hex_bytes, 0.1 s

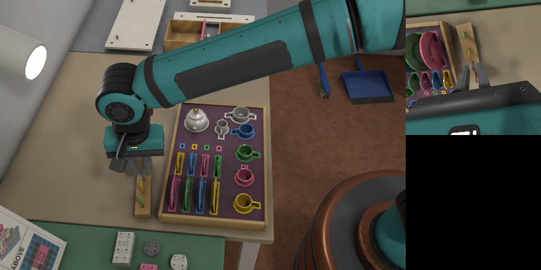R -134 670 466, 0 100 0, -100 0 -6, 18. Camera 731, 0 77 64, 100 0 0

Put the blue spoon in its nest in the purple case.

800800800800800800D6B
